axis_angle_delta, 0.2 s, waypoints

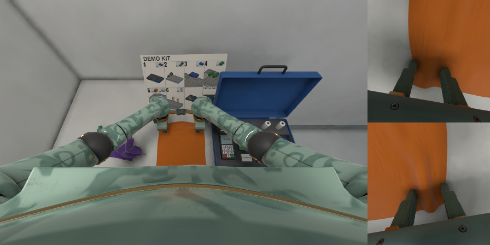R 423 -78 13, 1 0 -100, 100 -1 1, 39. L 422 103 14, 0 1 -100, -100 0 0, 38. Base. Head 0 63. Camera 84 0 734, 45 0 -89, 0 -100 0

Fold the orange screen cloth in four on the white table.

right position: 0.0 -0.1 -0.2; rotation: -0.85 0.50 0.17 0.3; gripper: 3.5
left position: 0.0 0.1 -0.2; rotation: -0.59 0.44 0.68 0.5; gripper: 3.8
base: 0.0 0.0 0.0
head: -0.4 -0.4
